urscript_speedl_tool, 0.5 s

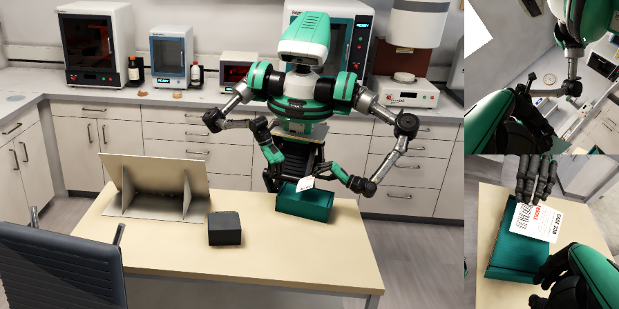R 201 826 1498, -5 99 16, 73 14 -67, 14, tips 15 32 125, 21 61 126, 4 61 126, -13 62 122, -28 63 109. L 375 823 1484, -86 43 29, 31 87 -38, 0, tips 15 -39 124, 22 -51 125, 5 -50 123, -12 -48 122, -28 -49 109. Base. Camera 1818, 1 45 89, 100 -3 0

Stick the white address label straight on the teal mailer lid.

speedl(in_tool([0.000, 0.000, 0.000, 0.00, 0.00, 0.00]), a=5) # right
rq_move(220) # right
set_thumb([0.000, 0.000, 0.000]) # right
set_index([0.000, 0.000, 0.000]) # right
set_middle([0.000, 0.000, 0.000]) # right
set_ring([0.000, 0.000, 0.000]) # right
set_little([0.000, 0.000, 0.000]) # right
speedl(in_tool([0.019, 0.072, 0.029, 0.05, 0.04, 0.15]), a=5) # left
rq_move(255) # left
set_thumb([0.000, 0.000, 0.000]) # left
set_index([0.000, 0.000, 0.000]) # left
set_middle([0.000, 0.000, 0.000]) # left
set_ring([0.000, 0.000, 0.000]) # left
set_little([0.000, 0.000, 0.000]) # left
set_base([0.000, 0.000, 0.000])
